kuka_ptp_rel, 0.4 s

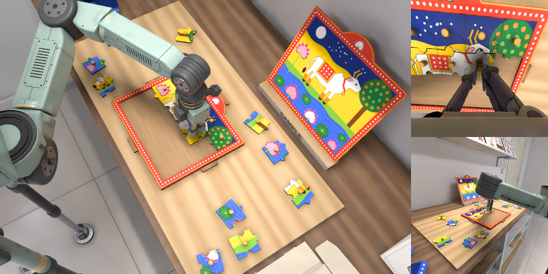R joints -56 105 83 120 73 89 -71, 632 -47 866, 0 0 -100, 9 -100 0, 9. Torso joints 592. Base. Camera 406 -505 1764, 24 41 -88, 87 -50 0

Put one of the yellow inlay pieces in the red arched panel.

PTP_REL {A1 -0.02, A2 0.02, A3 -0.01, A4 0.07, A5 0.02, A6 -0.02, A7 -0.02}
GRIP(22.1)
